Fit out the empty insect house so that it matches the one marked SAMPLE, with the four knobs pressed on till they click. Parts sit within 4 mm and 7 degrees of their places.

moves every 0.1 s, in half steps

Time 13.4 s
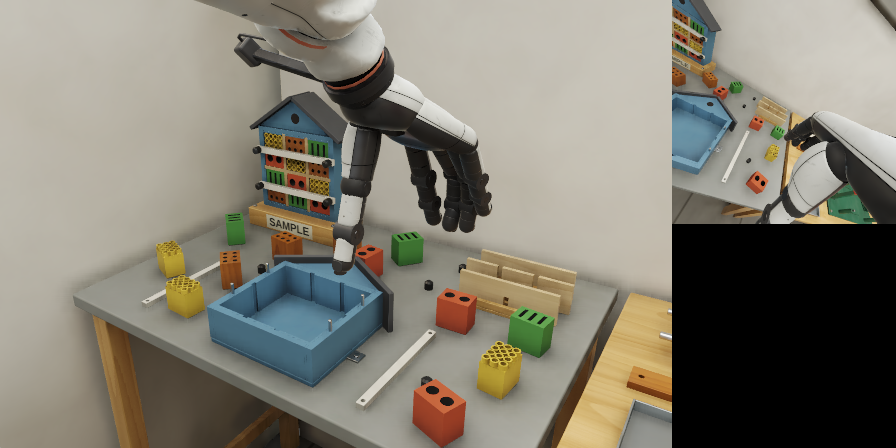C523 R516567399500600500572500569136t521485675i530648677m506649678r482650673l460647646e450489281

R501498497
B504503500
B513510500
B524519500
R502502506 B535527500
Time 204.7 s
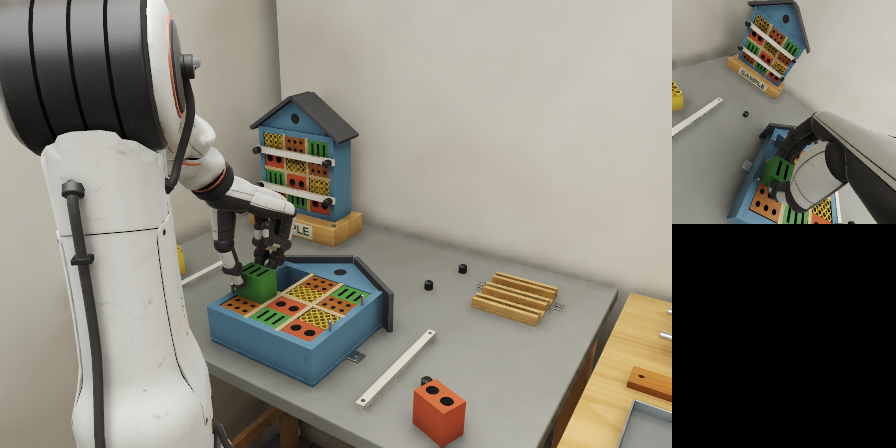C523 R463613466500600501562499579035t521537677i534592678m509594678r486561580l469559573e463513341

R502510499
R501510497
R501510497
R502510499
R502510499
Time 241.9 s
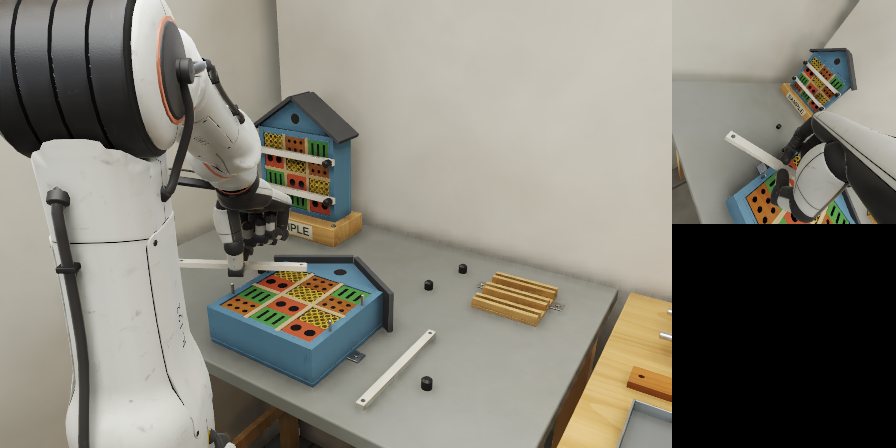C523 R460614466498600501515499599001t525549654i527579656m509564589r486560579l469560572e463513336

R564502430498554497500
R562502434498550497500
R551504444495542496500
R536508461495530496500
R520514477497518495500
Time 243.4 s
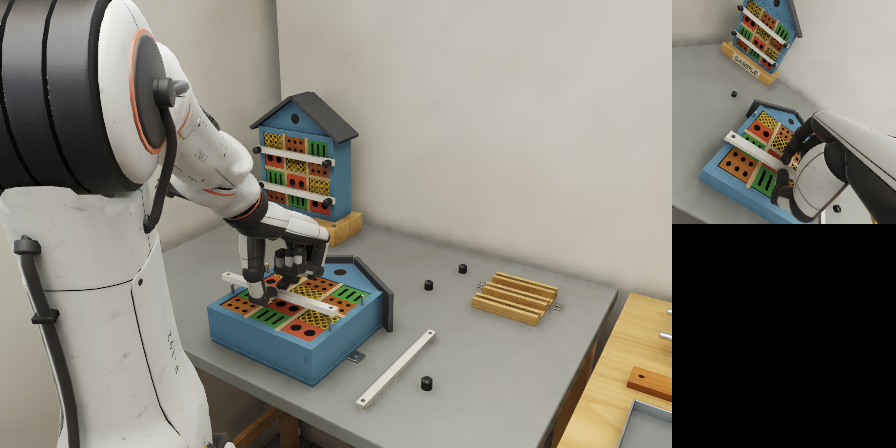C523 R476617450500600501559499581001t525549654i527579656m509564589r486560579l469560572e464514324

R503500501502504499500
R503500501502504499500
R500500500502504499500
R502502499502502499500
hold
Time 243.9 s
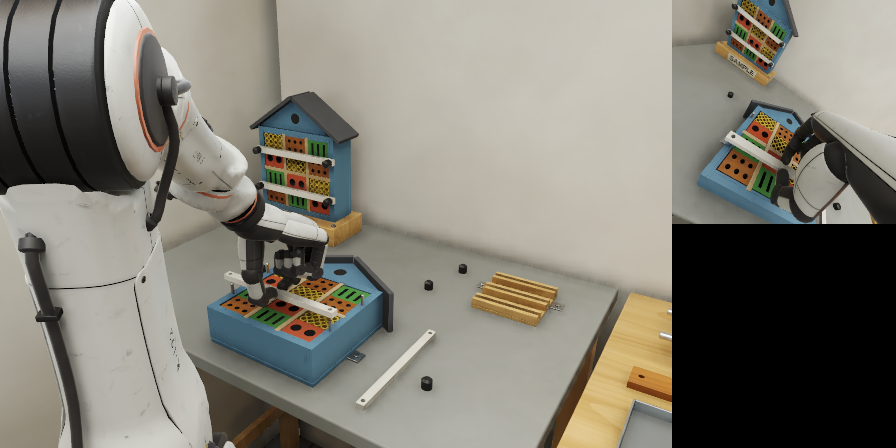C523 R476618450501600502561497579001t525549654i527579656m509564589r486560579l469560572e464514324

R502500499
hold
hold
R502502499
R500504500502502499500
R499508498
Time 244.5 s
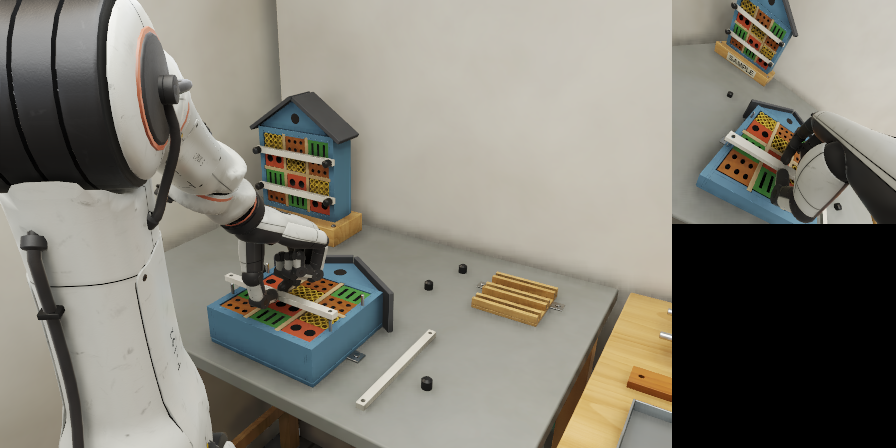C523 R476619450502600503561496579001t525549654i527579656m509564589r486560579l469560572e464514325

R501510497
R502510499
R502508499
R501508497
R501508497
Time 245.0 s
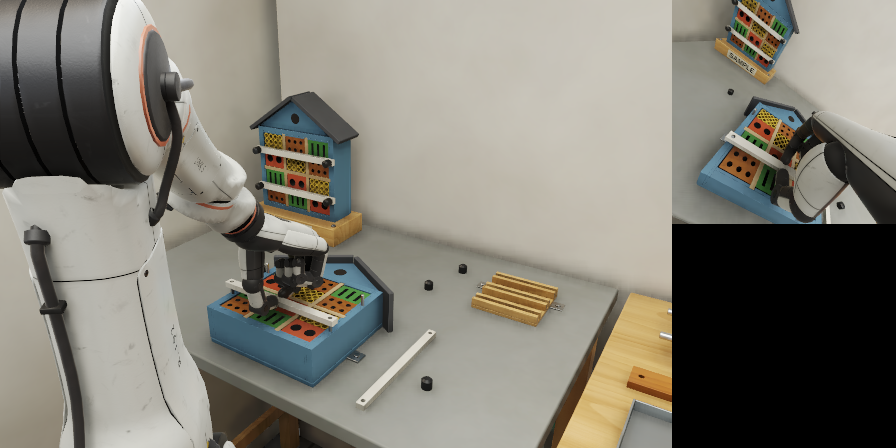C523 R476622450502600503561496579001t525549654i527579656m509564589r486560579l469560572e464514326

R500508500
R500508500
R502510499
R501510497t502508497i501491495
R501506497
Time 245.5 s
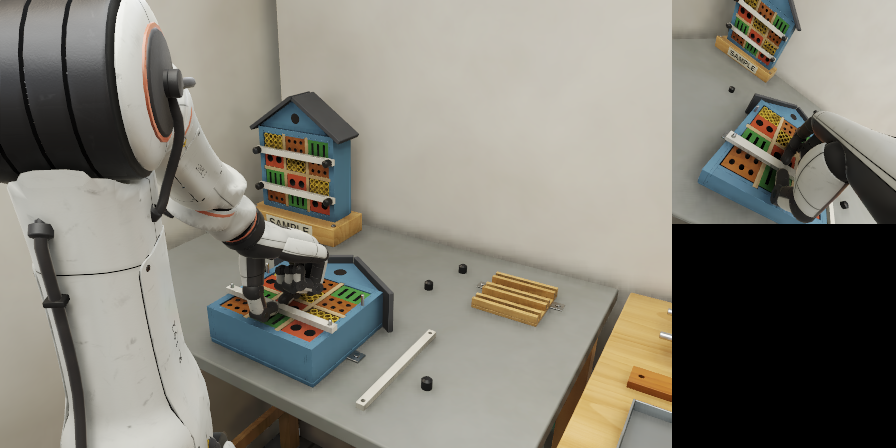C523 R476624450502600503561496579001t525549654i527579656m509564589r486560579l469560572e464513328

R502502499
R502500499
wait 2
Rt501504499i501495498
R501496497t500499500i500499500
Ri500501500
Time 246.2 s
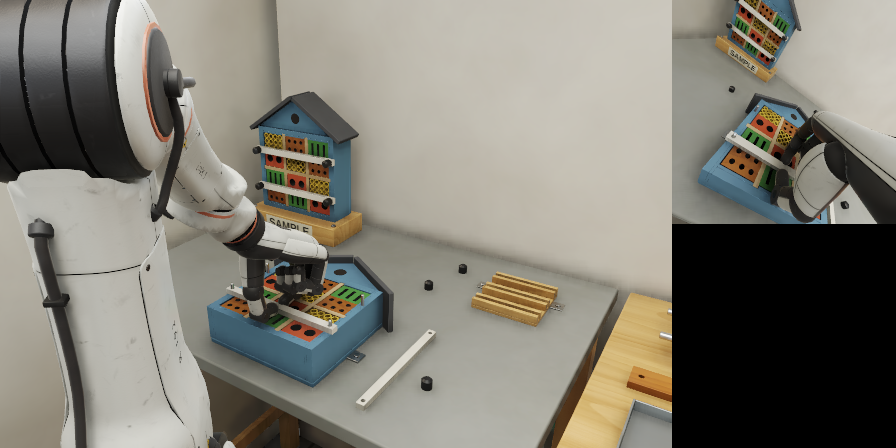C523 R476624450502600503561496579002t524548655i526579656m509564589r486560579l469560572e464513328

R502494499t500499500i500502500
R504482499500502500500t500498499i500502499
R509468496500508500500t500497499i499503499
R525466490498522501500t500492500i498511500m500498506r500500504l501498504
R542476486498538501500t499487503i498515501m500497510r500498505l500498504
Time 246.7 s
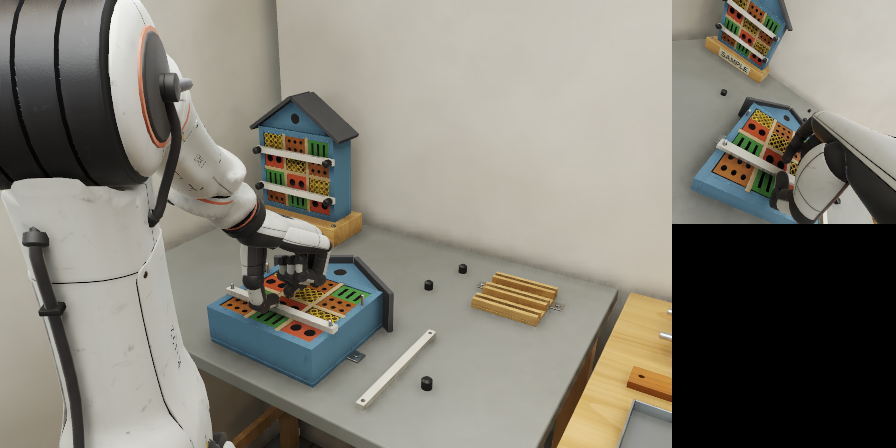C523 R477620450502600503565496576007t524545654i526582656m509564589r486560579l469559572e464514326

R556486484498550501500t499491502i498513501m500498512r500497510l501497508
R565490482497558499500t500497500m500500509l500499505
R570494482497562499500m500501506r500500505l500500504
R569498480497564499500m500500504r500500503l501500502
R570500479497562499500r500500503l501500502
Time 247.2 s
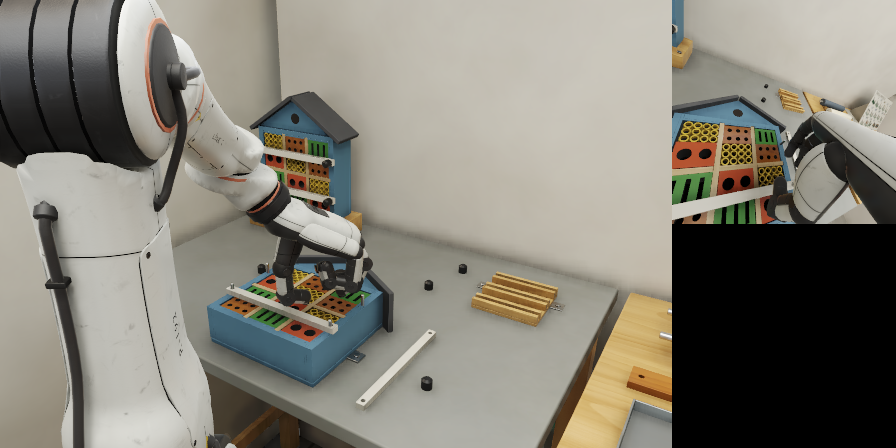C523 R495616444501600501596499529022t524536655i524597657m509562604r486558590l469557581e463513334

R570500479499564498500r500500503l501500502
R570504479499564498500r500500502l500500502
R570512479497564499500l500499502
R572522478497562499500
R569534480497560499500l501499501
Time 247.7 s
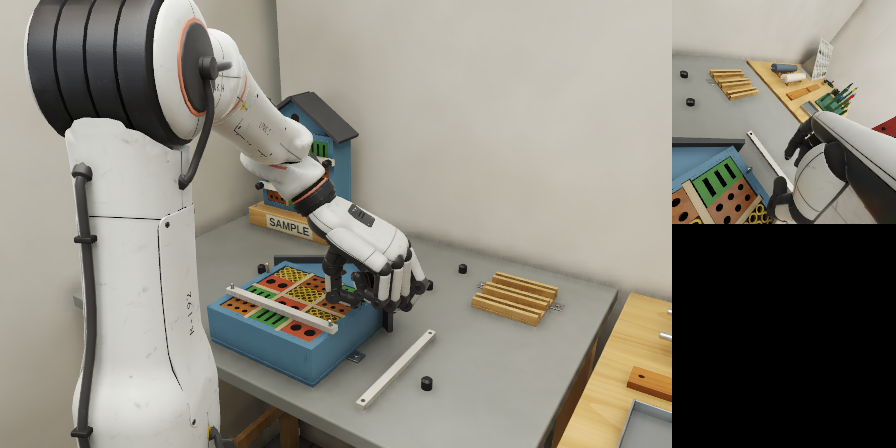C523 R514619439500600501595500470022t524536655i524597657m509561605r486557593l469556584e466514350

R558554482499552498500
R544568487499540498500
R525562490499522498500
R510546493
R501526494502502499500
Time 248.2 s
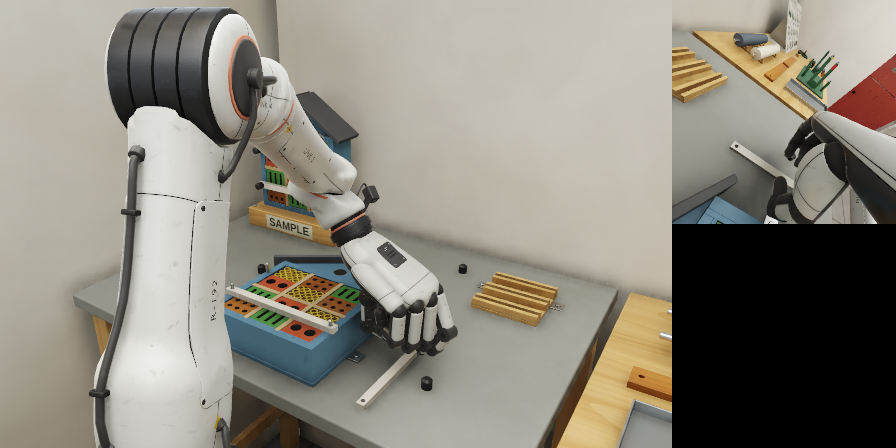C523 R524634436500600500582500442022t524536655i524597657m509561605r486557593l470555585e471518365

R501510497
R501502497500500500500
hold
hold
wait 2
R500508500t501505500i501494500
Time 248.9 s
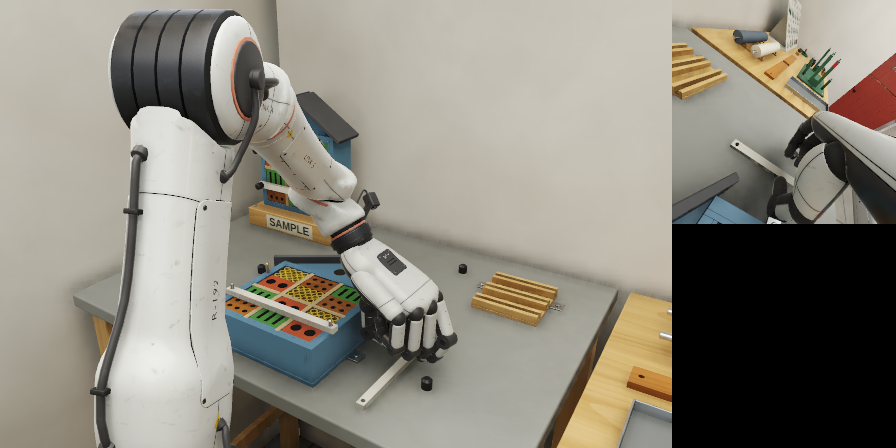C523 R524636436500600500581500442022t524536655i524597657m509561605r486557593l470555585e471518365

R498518501502500499500
R497524499t500504500i501494500
R499522498t500502500i501494500
R501518497i501494500
R501510497t500502500i501494500
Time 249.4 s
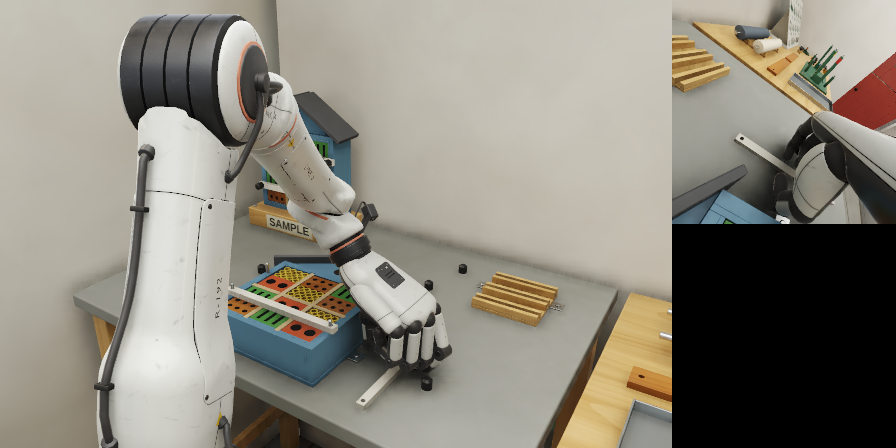C523 R523641436500600501581500442012t525541655i525588657m509561605r486557593l470555585e472519368

R501504497t500503500i500494500
R501502497t500504500i500495500
Rt500504500i500495500
Rt500504499i501495500
Rt500504499i501495500
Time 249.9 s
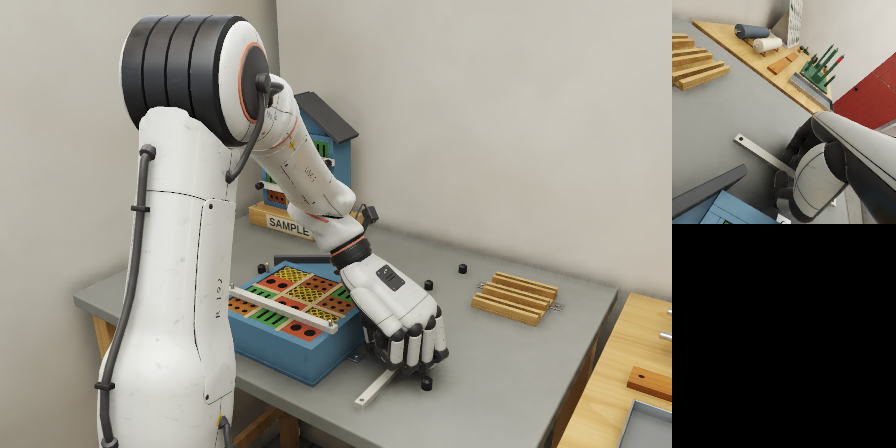C523 R524642436501600501581500442003t525546655i526580656m509561605r486557593l470555585e472520369

Rt500501500i500500501
Rt500503499i500498499m500500499r500500499l500500499
Rt500506497i500495497m500500496r500500496l500500497
Rt501509496i501492496m500499495l501501496
Rm500500495r500500496l501501496
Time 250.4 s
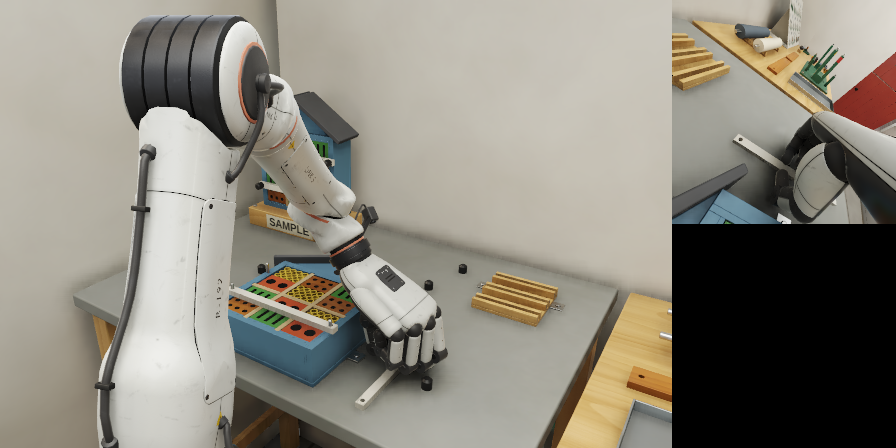C523 R523642436500600501581500442000t524548654i526579656m509561602r486557590l470556582e472520369

R499496498t501509497i502492497m500500495r500500496l501501496
R499482498m500500495r500500496
R500462500m500500496r500501496l500501497
R497438502500494500500i501491496m500500496r500501496l500501497
R490420507500486500500m500500496r499501496l500501497
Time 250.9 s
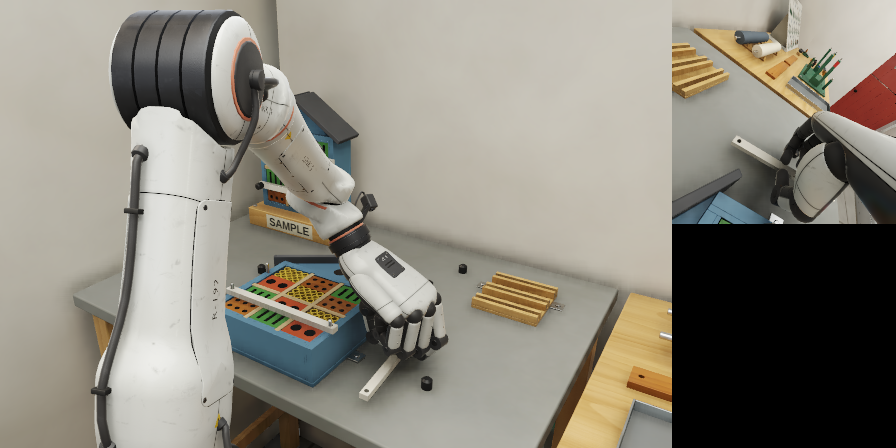C523 R523637437500600501582500442000t524549654i527579657m509561595r486558585l470557577e470518364

R476412518500472500500
R464416532500456500500m500501497r499501497l500501497
R455436537500446500500
R452460540500444500500
R450478541500442500500m500502498r500502499l500501499
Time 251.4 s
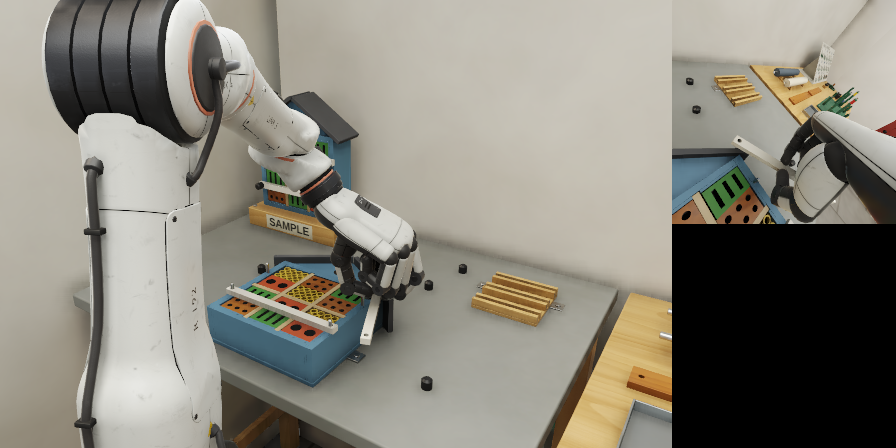C523 R513616445500600500598500481000t524549655i526578657m509562590r486559580l469559573e466514351

R451488542501440502500
R450494541501440502500
R452496540501442502500
R452500540503442501500
R452500540504442502500
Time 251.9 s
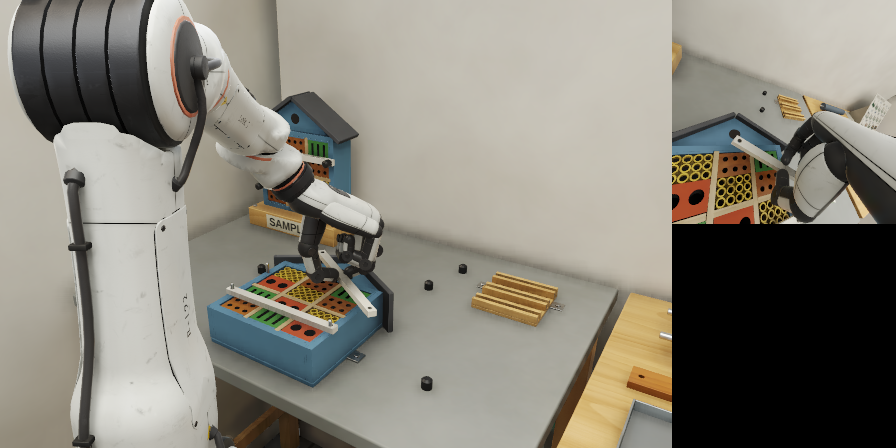C523 R501614456501600499595500531001t524549655i526578657m509564589r486560580l469560572e464513345

R452500540504440502500
R454502539504442502500
R457502536502448503500
R465502531502458503500
R477506520504470502500
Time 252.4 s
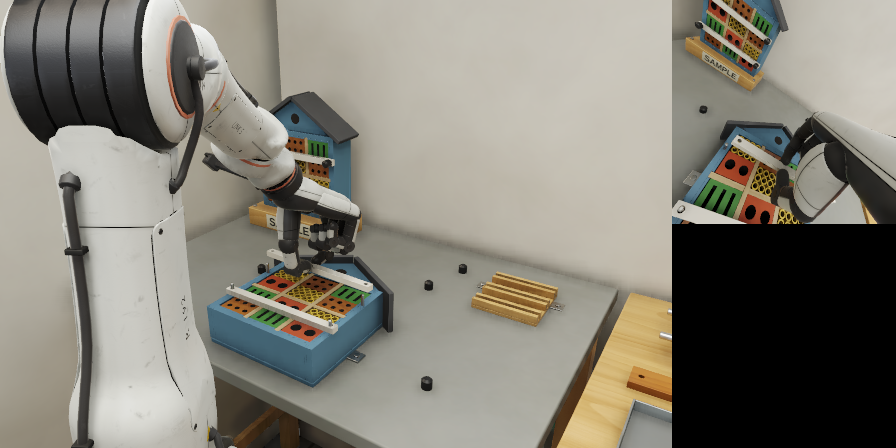C523 R488615468501600499564501577001t524549655i526578657m509564589r486560580l469560572e464513344

R488512511504482502500
R495512503
R500508500
R501504497501500502500
hold
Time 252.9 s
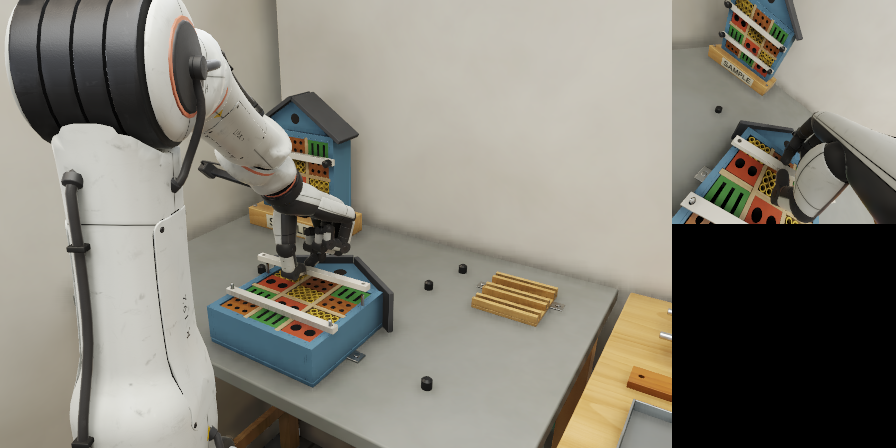C523 R486617470500600500558500582001t524549655i526578657m509564589r486560580l469560572e464513344

hold
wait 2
R502498499
R503498501502502499500
R503500501502504499500
R502500499500504500500
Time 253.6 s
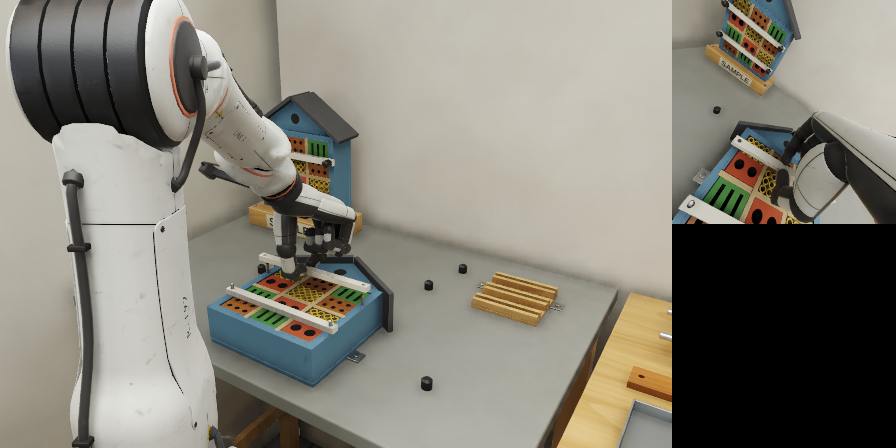C523 R486617470500600501559499581001t524549655i526578657m509564589r486560580l469560572e464513345

R502498499500504500500
R503498501
R503498501502502499500t502508497i501491495r500501499
R502498499502504499500
R499500498
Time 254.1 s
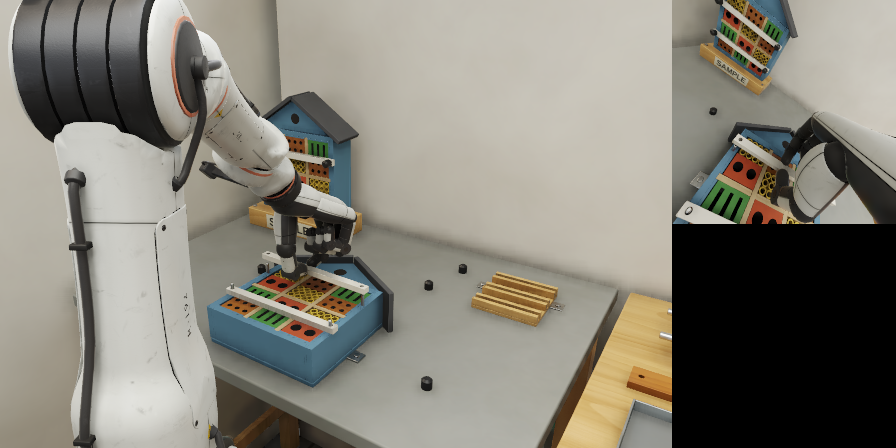C523 R487617470501600501562499579001t525549655i526578657m509564589r486561579l469560572e464514345

hold
R502500499
hold
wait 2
R501498497500498500500
R501496497500496500500
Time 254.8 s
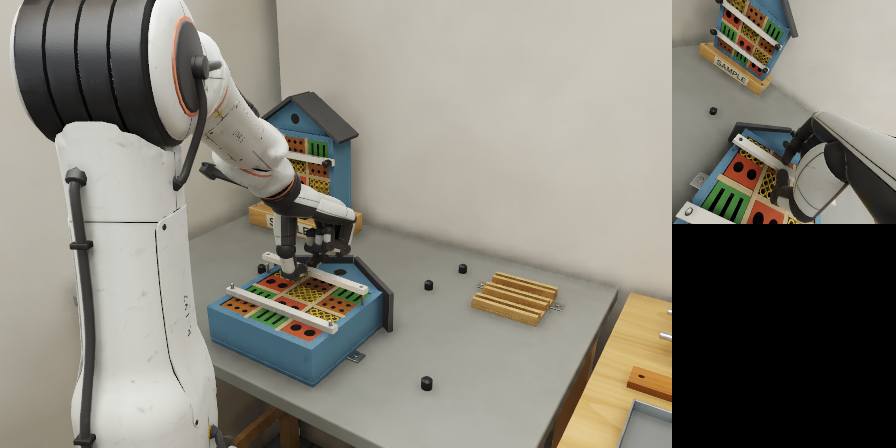C523 R487618471501600501561499579001t525548655i526578657m509564589r486561579l469560572e464514346

hold
R501498497502498499500
R501498497502496499500
R501498497500496500500
hold
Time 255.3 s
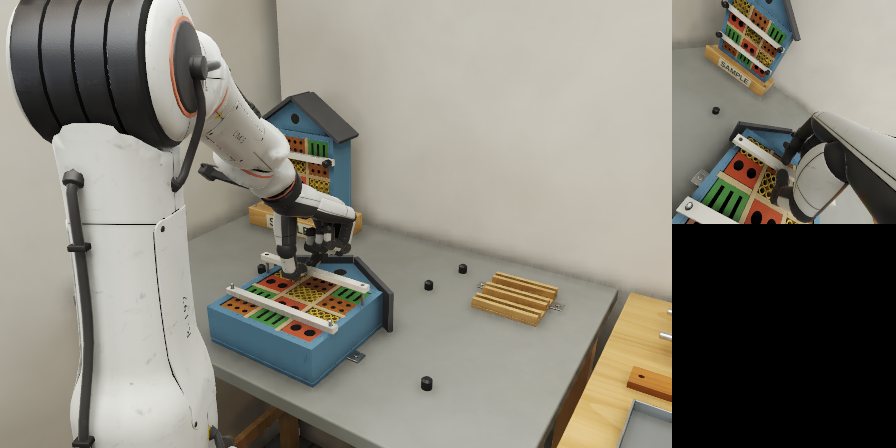C523 R487618470502600502559498581001t525548655i526578657m509564589r486561579l469560572e464513345

hold
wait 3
R501502497
R501504497499498503500
R502508499
R502508499
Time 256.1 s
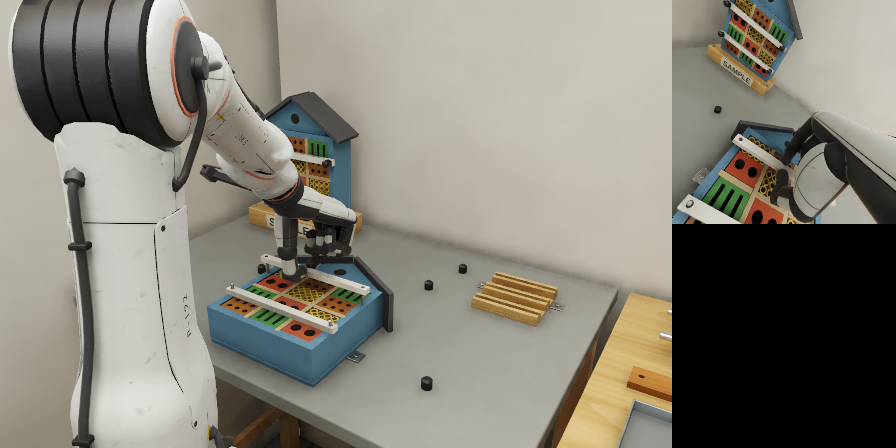C523 R486619471500600501558499582001t525548655i526578657m509564589r486561579l469560572e464514346

R501508497
R501508497
R501508497
R502508499
R502508499
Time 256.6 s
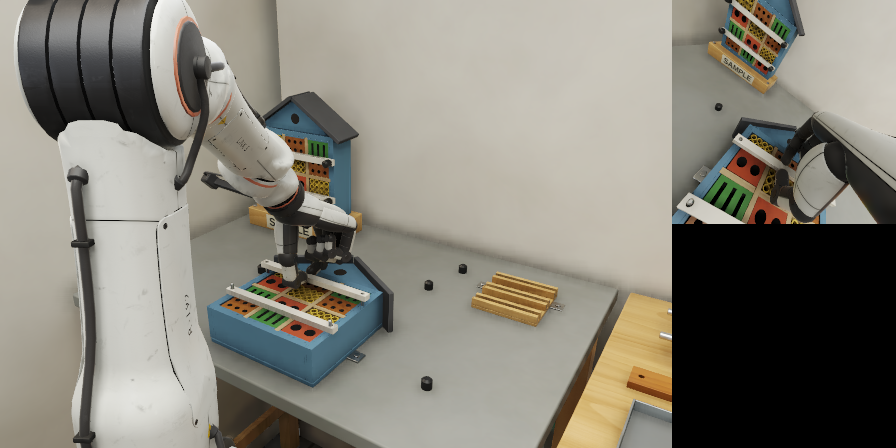C523 R486622471500600501558499582001t525548655i526578657m509564589r486561579l469560572e464514347

R501508497
R501508497
R501508497
R501508497
hold
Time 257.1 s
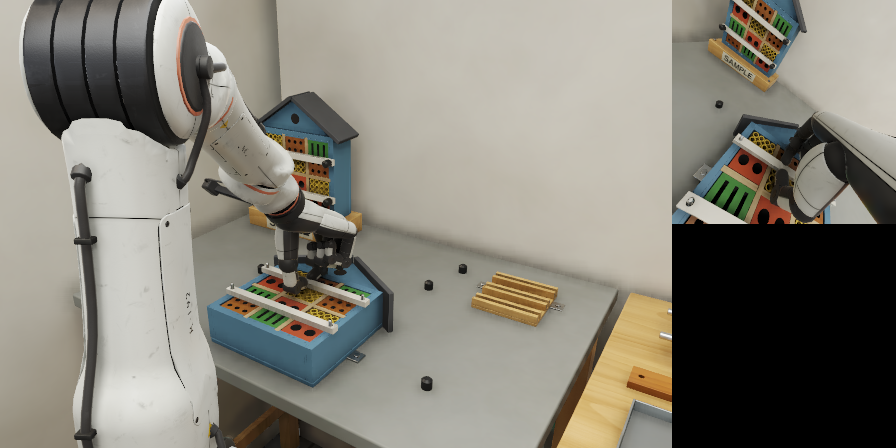C523 R486624470500600501558499582001t525548655i526578657m509564589r486561579l469560572e464514348

hold
hold
Rt501504498i501495497
R502496499t500499500i500499500
Ri500501500
R501492497t500499500i500502500
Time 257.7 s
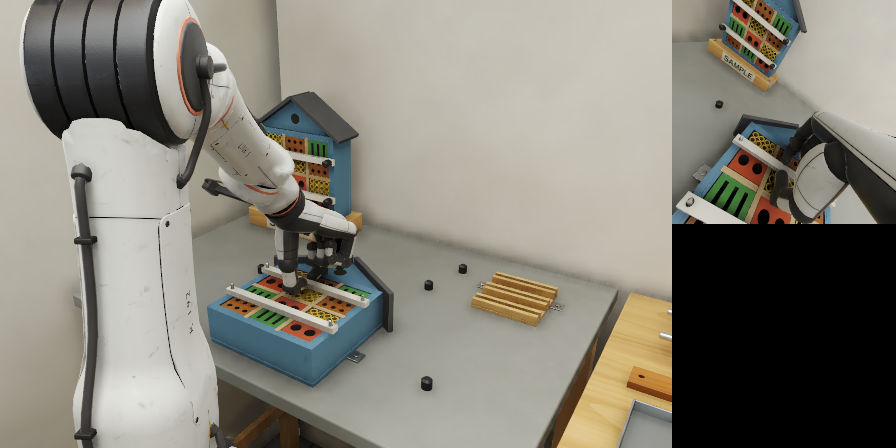C523 R486624471500600501558499582004t525547655i526579657m509564589r486561579l469560572e464514348

R501480497t500499500i500503500
R501464497t500497500
R502450499t500492500i499511500m500498506r500498505l501498504
R502440499t499488500i498515500m500497510
R501448497t499492500m499498512r500497510l501497508
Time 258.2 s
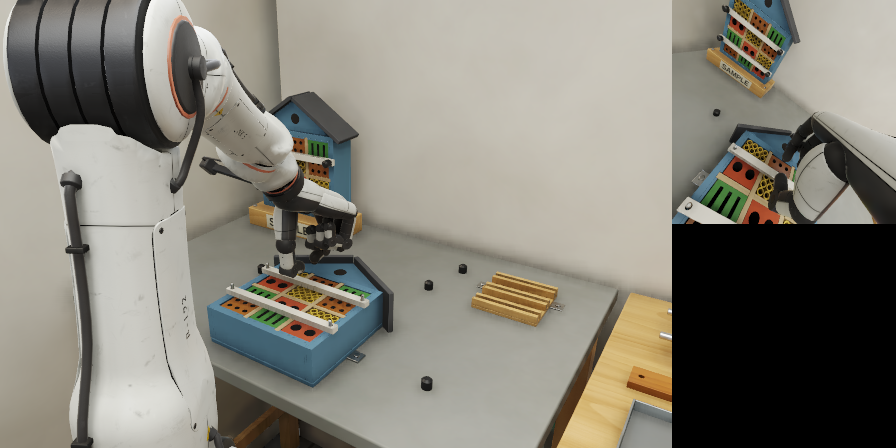C523 R487616471500600501558499582012t525541655i525587657m509563592r486560582l469558574e464513343

R501464497t500497500m499500509l500499505
R502482499t500501500m500501506r500500505
Rm500500504r500500503l500500502
Rm500500502r500500503l501500502
Rm500500501l501500502
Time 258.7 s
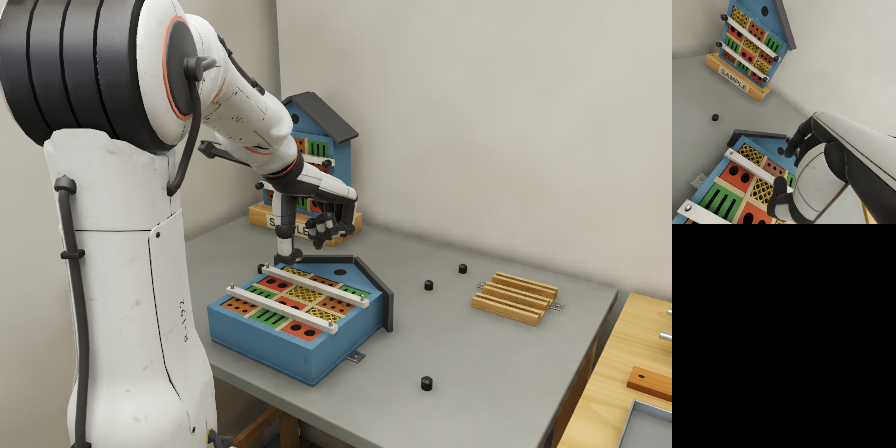C523 R487609471500600501558499582021t524536655i524596657m509561605r486558592l469556581e464513342

Rr500500502l501500502
Rt500497505i499506507m500500506
Rt500483517i501522519m499502529l500499502
Rt501463521i503539520m498531559
Rt499458515i506541511m499576563
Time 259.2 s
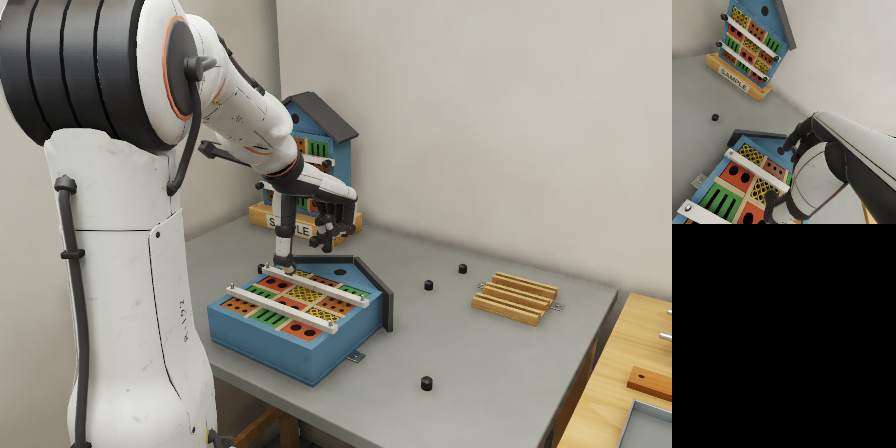C523 R487609471500600501558499582071t525510675i525629678m507576653r486558594l469555584e464513342

Rt499467504i508528501m501574540
Rt497484498i507512498m502553512
Rt498493498m502523500
hold
hold
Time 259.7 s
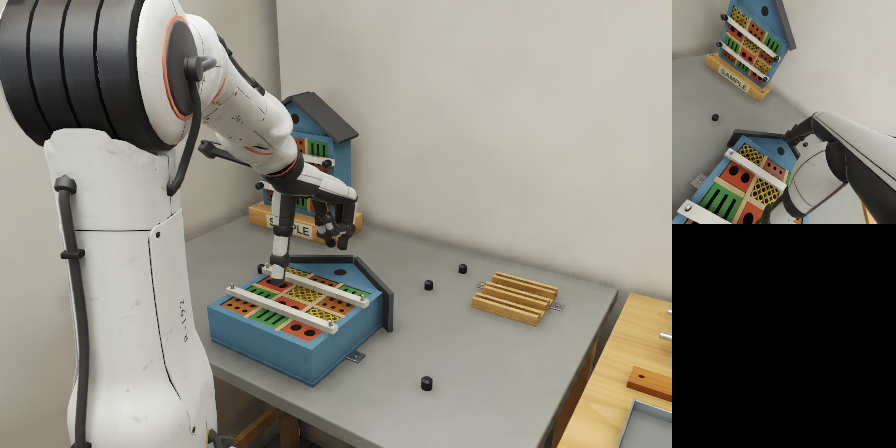C523 R487609471500600501558499582136t521485675i533645678m509648678r486558594l469555584e464513342

R491496511t500502501i501500500m500499500
R482492527t500507501i501495500m500492500
R477494537t500512501i500490500m500488500
R475496541t500513501i500493499m500488500
R473498545m500488500
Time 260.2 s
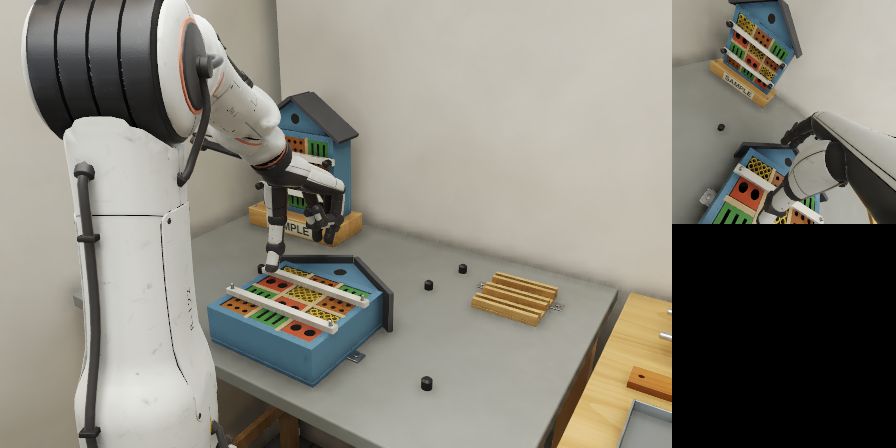C523 R482608478500600501558499582120t521495676i533634679m509637678r486558594l469555584e464514349

R473496545i500495498m500488500
R473496542500498500500i500490499m500488500
R475498541t500501498i500488500m500488500
R473498542t500508499i500487500m500488500
R473498542t500510499i500487500m500488500
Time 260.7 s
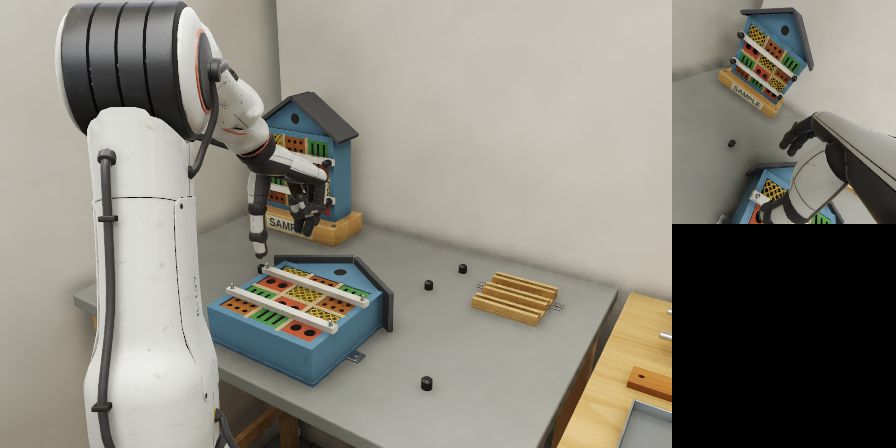C523 R474608492500600500557500582091t522505677i533619678m509616678r486558594l469555584e463517361

R473498542t500511500i500488500m500488500
R473502542t500512500i500488500m500488500
R473504542t500512500i500488500m500488500
R473506542501498502500t500511500i500489500m500495500
R473508542t500511500i500496500m500495500
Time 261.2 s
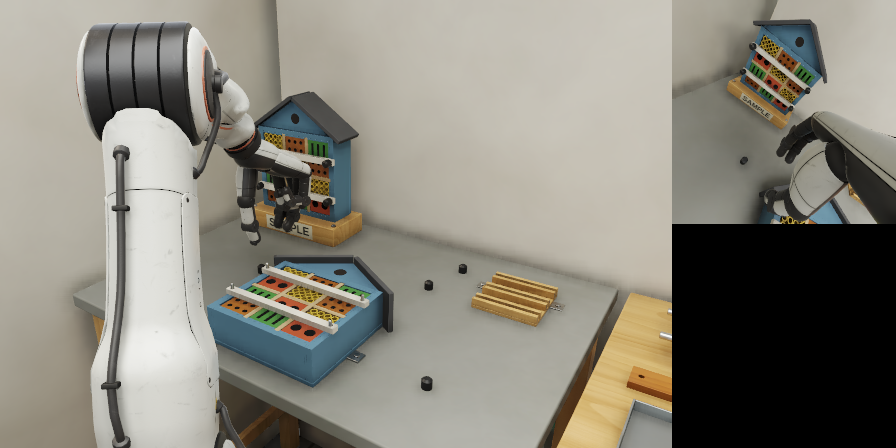C523 R466609505500600500557501582056t522523677i533600678m509600678r486558594l469555584e460521373

R476514540t500511500i500496500m500497500
R477520537t500511500
R477524535t500501500l501500500
R480532531t500505499i500495499m500496499r500500497l501500498
R483538526t500503500i500499500m500500501r500499500l501500500
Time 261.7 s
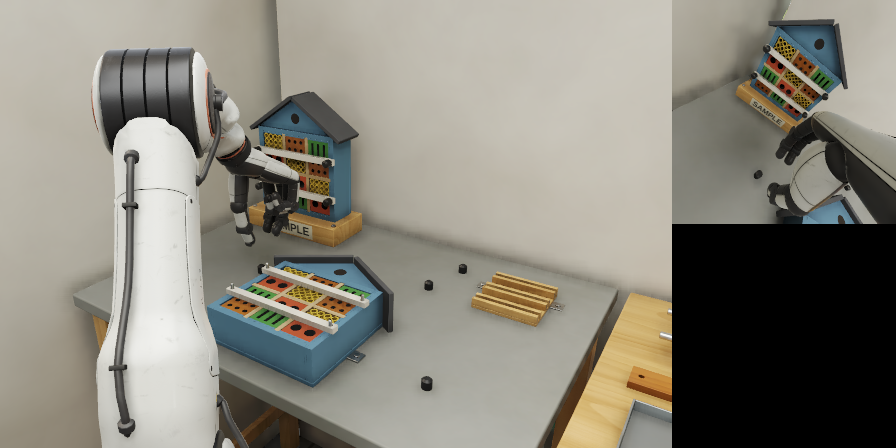C523 R461616514500600499557501583043t522532676i533597678m509597678r486558593l470555584e458527384

R488544518t500505500m500499500
R492544510t500500501i500502501m500502501
R496542505t499500500l500500501
R498536501m500501500
R499522498
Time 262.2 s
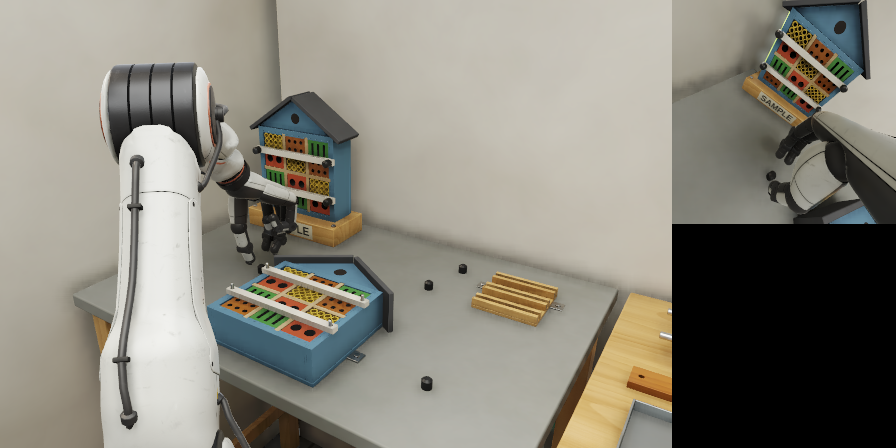C523 R459628518500600500556500583040t521536676i533597678m509597678r486557594l470555585e457531390

R501508497
R501502497
hold
hold
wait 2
R501506497500498500500t500505500i500494500m500495500
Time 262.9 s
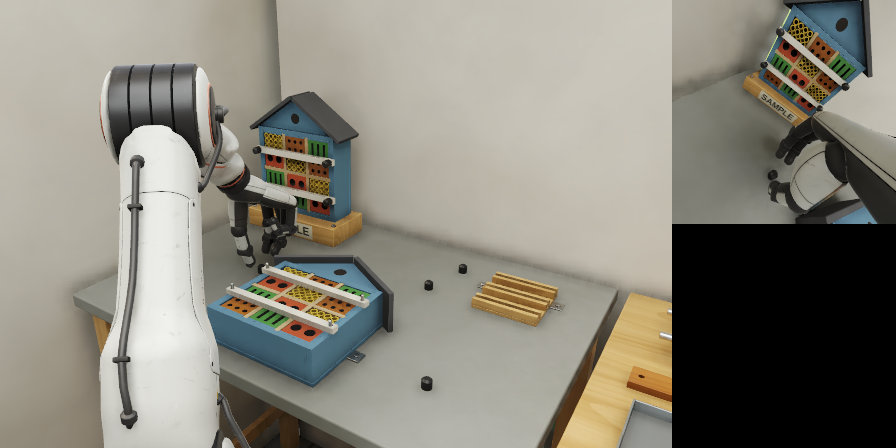C523 R459629518500600500556500583040t521536676i533597678m509597678r486557594l470555585e456531390

R501516497
R501524497i500494500m500495500
R501524497t500504500i500494500m500495500
R501518497i500494500m500495500
R501510497t500504500i500494500m500495500
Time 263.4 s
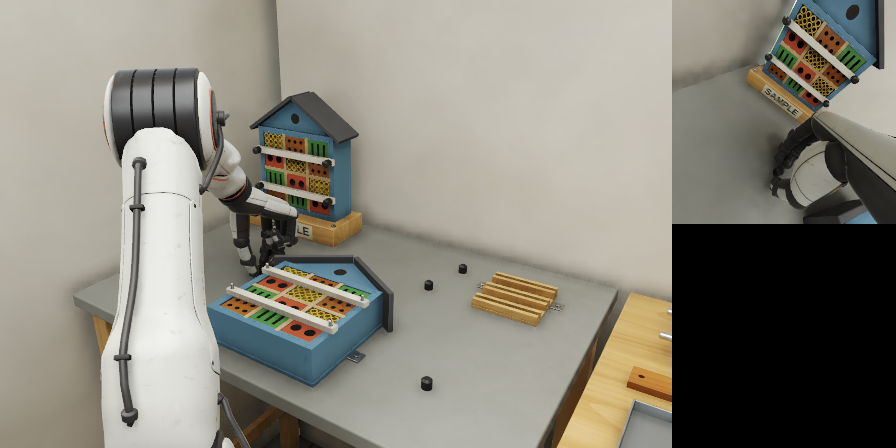C523 R459636517500600500556500583023t521543676i533586678m509588678r486557594l470555585e456533392

Rt500504500i500494500m500495500
Rt500504500i500494500m500495500
Rt500504500i500494500m500495500
Rt500504500i500493500m500494500
Rt500504500i500493499m500494499
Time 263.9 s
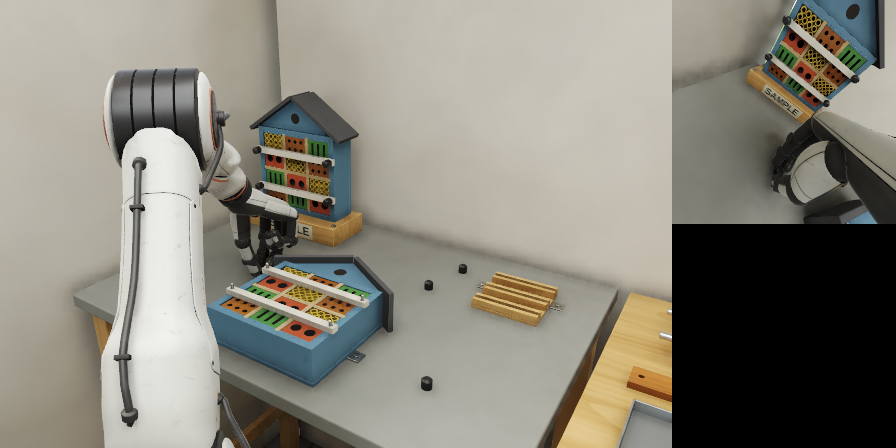C523 R459636517500600500556500583010t521548677i534578679m509580678r486557594l470555585e456533392

Rt500499500i500498499m500494500
Rt500502500i500497499m500499500
Rt501508498i499495499m500498499r500501499l500500499
R501496497t501514496i498493498m499497497r500500496l501500496
R501480497m499496497
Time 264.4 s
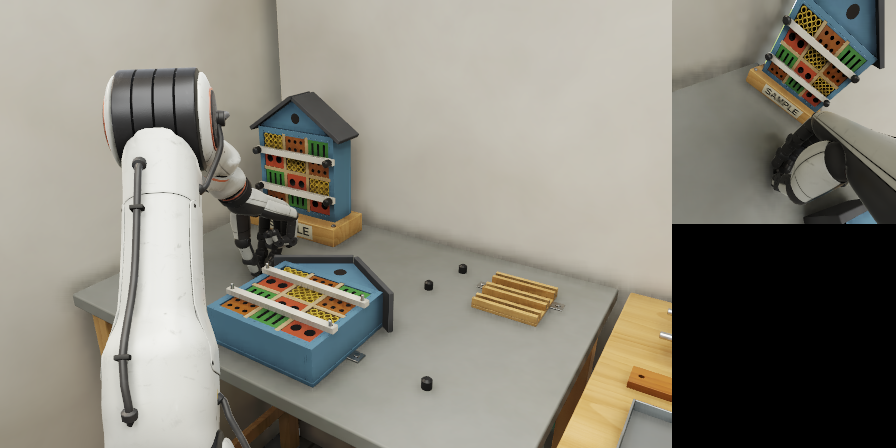C523 R459636517500600500556500583007t521549676i534576679m509578678r486557591l470555582e456533392

R501458497t501511497r500500496l501501496
R503430493t502511497i499493497m500495498r500500496l501501496
R503412483r500500496
R510402462t502512496i498492497r499501496l500501497
R516406438500502500500t502513496r499501496l500501497
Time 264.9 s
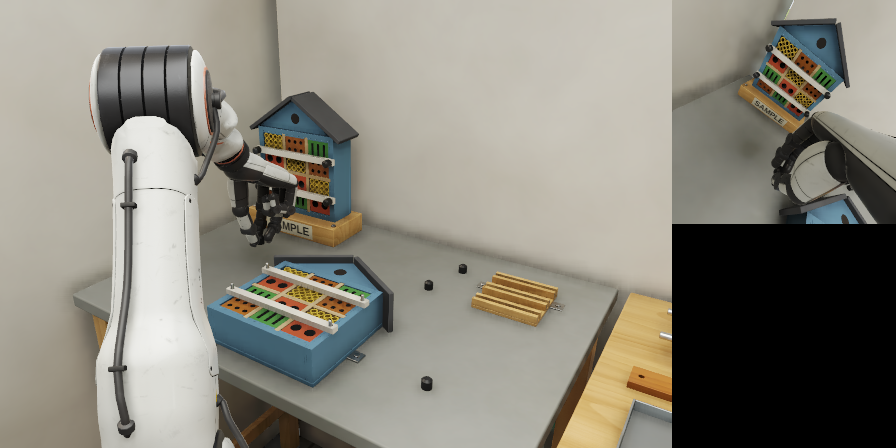C523 R460615512500600501556499583006t521550676i534576678m509578678r486557585l470557577e458527383

R524434411t502514496i498492497m500494497r500501496l500501497
R528468394497502499500i498491497r500501496l500501497
R529492396l500501497
R524502411497502499500r499502498l500501498
R516510438
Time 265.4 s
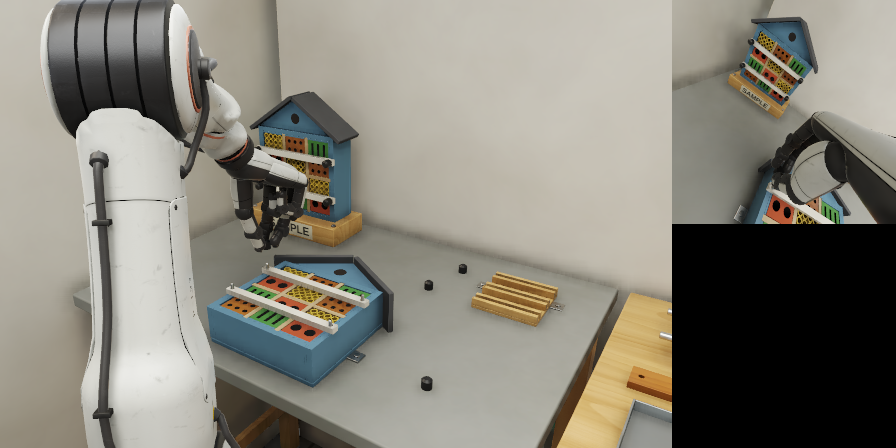C523 R466609489500600502557499582006t521550676i534576678m509578677r486558580l469559573e461516359

R510516464
R506514484r500502499l500501500
R503508493
R501504497
hold
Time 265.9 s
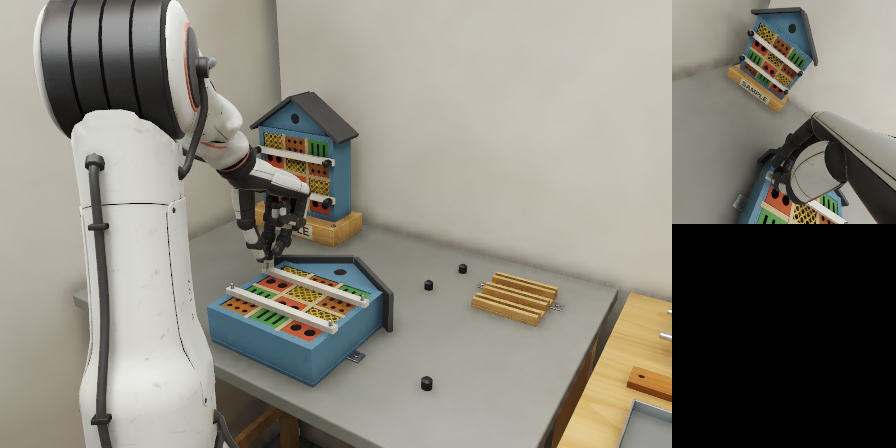C523 R467612484500600500557500582006t521550676i534575678m509578677r486561579l469560572e462515356

hold
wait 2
R499498496t503521493i497488496m499491496
R497500495t503524492i496487495m499490495
R497502495t503525492i496486495m499489495
R498504497
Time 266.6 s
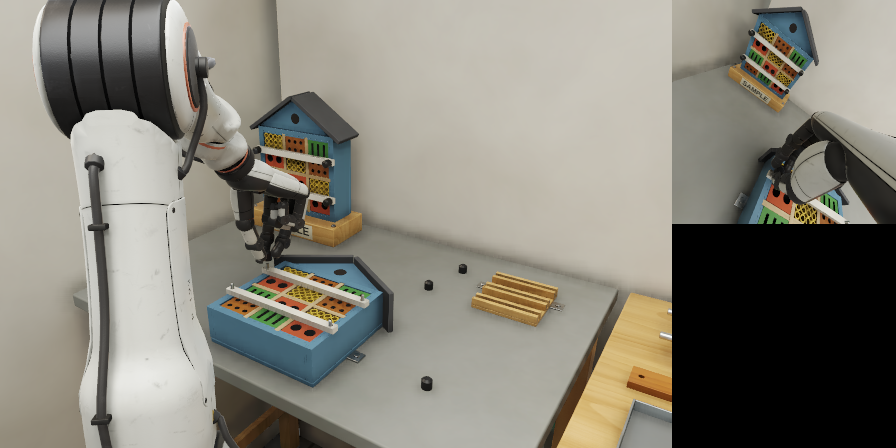C523 R467612483500600500557500582004t521551676i534575679m509578677r486561579l469560572e461515356

R501504497i496486494
R502504499i496485494m499488495
R502506499
R501508497
R501508497
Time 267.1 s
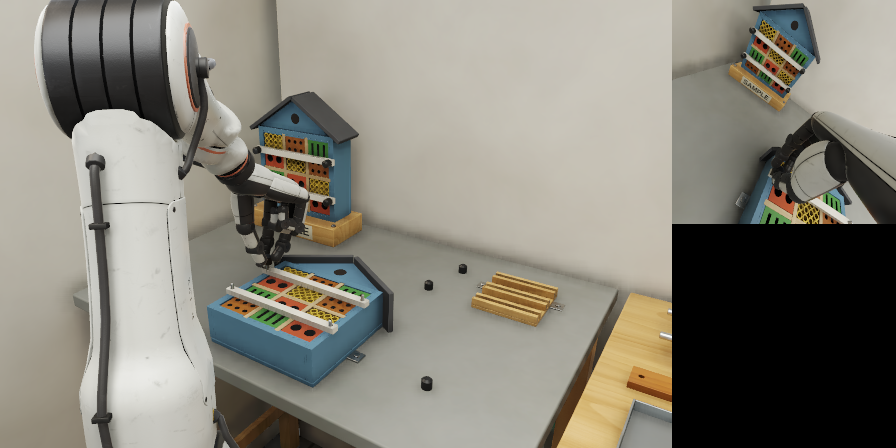C523 R467614484500600500557500582004t521551676i534575679m508577678r486561579l469560572e461515356

R501506497
R501506497
R501508497
R501508497
R501510497
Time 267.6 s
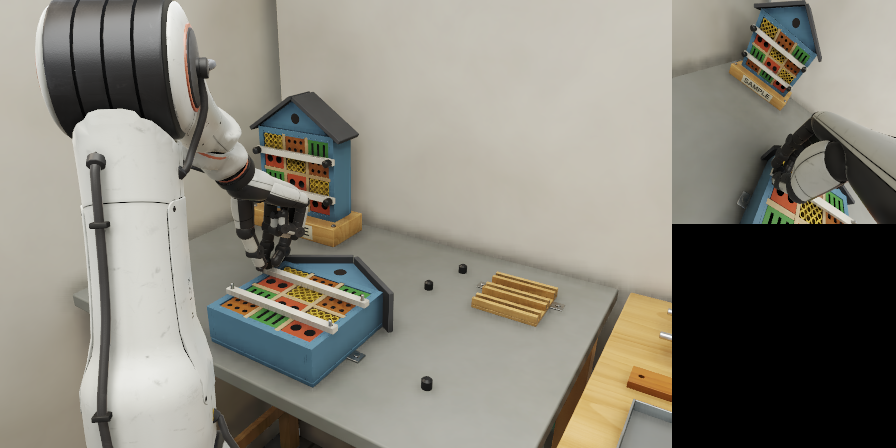C523 R467616484500600500557500582004t521551676i534575679m508577678r486561579l469560572e461515357

R501512497
R501516497
R501520497
R502522496
R502524496
